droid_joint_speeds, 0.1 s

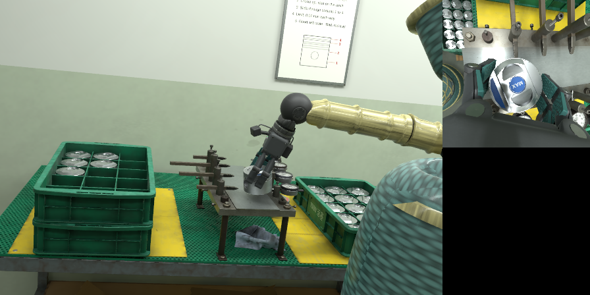R joints 132 77 61 121 92 76 14, 655 -405 975, 38 8 -92, 48 -87 12, 83. Torso joints 497. Camera -37 742 1368, 57 -79 -23, -79 -60 11

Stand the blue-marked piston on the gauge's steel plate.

[-0.06, 0.09, 0.03, -0.23, 0.25, -0.30, -0.23, 0.34, 0.000]
